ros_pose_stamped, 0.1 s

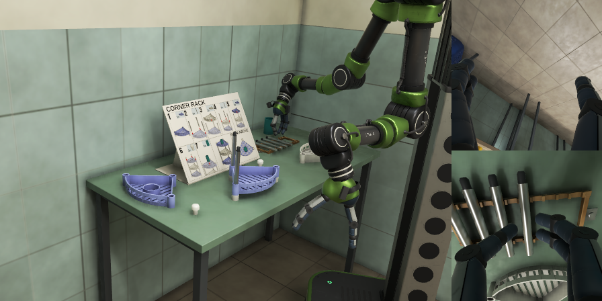R 455 -502 63, 0 0 -100, -50 -87 0, 23, tips 0 -21 145, 12 19 147, -12 19 147. L 245 488 113, 22 24 -94, -97 -8 -25, 126, tips 0 75 145, 12 -74 147, -12 -74 147. Base. Camera 314 1475 660, 18 -92 -34, -98 -21 5
right_pose: {position: {x: 0.4545, y: -0.5021, z: 0.0634}, orientation: {x: -0.966, y: 0.258, z: 0.000, w: 0.001}}
right_gripper: {position: 0.0227}
right_thumb: {thumb_x: 0.0000, thumb_y: -0.0206, thumb_z: 0.1453}
right_index: {index_x: 0.0115, index_y: 0.0192, index_z: 0.1470}
right_middle: {middle_x: -0.0115, middle_y: 0.0193, middle_z: 0.1466}
left_pose: {position: {x: 0.2449, y: 0.4882, z: 0.1127}, orientation: {x: -0.735, y: 0.657, z: -0.001, w: 0.166}}
left_gripper: {position: 0.1261}
left_thumb: {thumb_x: 0.0000, thumb_y: 0.0752, thumb_z: 0.1454}
left_index: {index_x: 0.0115, index_y: -0.0741, index_z: 0.1465}
left_middle: {middle_x: -0.0115, middle_y: -0.0741, middle_z: 0.1465}
base: {forward: 0.0000, left: 0.0000, turn_left: 0.000}

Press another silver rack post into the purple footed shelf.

right_pose: {position: {x: 0.4551, y: -0.5016, z: 0.0375}, orientation: {x: -0.966, y: 0.259, z: -0.001, w: 0.000}}
right_gripper: {position: 0.0226}
right_thumb: {thumb_x: 0.0000, thumb_y: -0.0198, thumb_z: 0.1456}
right_index: {index_x: 0.0115, index_y: 0.0200, index_z: 0.1469}
right_middle: {middle_x: -0.0115, middle_y: 0.0191, middle_z: 0.1465}
left_pose: {position: {x: 0.2450, y: 0.4880, z: 0.1128}, orientation: {x: -0.735, y: 0.657, z: -0.001, w: 0.167}}
base: {forward: -0.0001, left: 0.0002, turn_left: 0.000}
